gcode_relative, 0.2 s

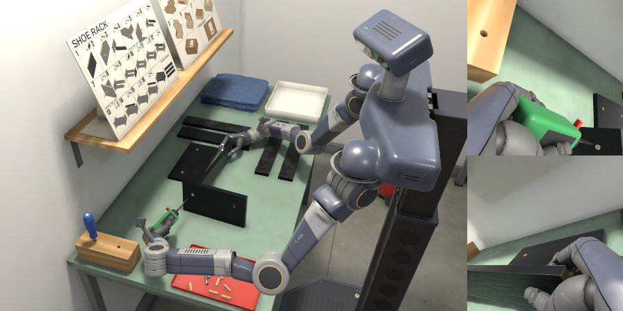R 576 -268 38, 10 92 -37, 98 -2 21, 6, tips 28 37 122, 18 60 124, 7 58 126, -12 55 122, -26 54 109. L 606 224 116, -12 -97 -22, -83 -2 56, 33, tips 29 -24 123, 19 -74 125, 4 -70 125, -13 -67 121, -28 -69 109. Base. Camera 130 1002 1093, 24 -75 -62, -95 -31 0

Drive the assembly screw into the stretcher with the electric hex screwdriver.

T1 G91 G1 X0.0 Y0.0 Z0.0 A0.0 B0.0 C0.0 S0.0
T2 G91 G1 X4.4 Y10.1 Z12.8 A7.2 B-2.5 C-3.3 S18.1
